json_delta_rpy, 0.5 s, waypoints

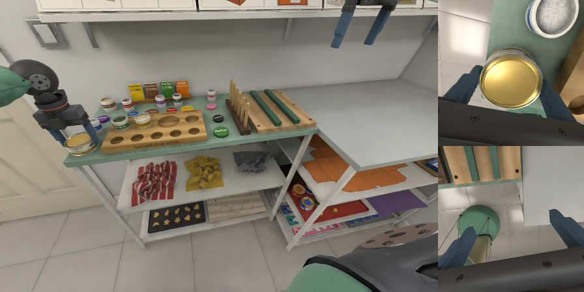R 505 -542 309, 0 0 -100, 0 -100 0, 110. L 706 267 31, 0 0 -100, -14 -99 0, 83. Base. Camera 137 -30 398, 70 -25 -67, -34 -94 0

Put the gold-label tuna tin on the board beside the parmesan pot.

{"right": {"position": {"x": 0.2, "y": 0.2, "z": 0.0}}, "left": {"position": {"x": 0.0, "y": -6.7, "z": 28.5}, "rotation": {"roll": -0.1, "pitch": -0.1, "yaw": 0.0}, "grip": 0.68}, "base": {"forward": -0.1, "left": -0.2, "turn_left": 0.0}}
